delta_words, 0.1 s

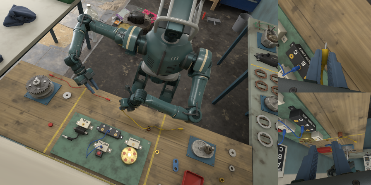R -184 829 491, 55 69 -46, 51 15 84, 26. L -13 887 406, -43 90 8, 88 39 27, 12. Base. Camera 1039, 9 86 51, 99 -10 0

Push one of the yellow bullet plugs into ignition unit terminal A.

R right 1 up 1 tipaway 1 cw 5 tipright 7 L left 4 near 23 tipnear 7 cw 6 tipright 2 close 11 B500500500
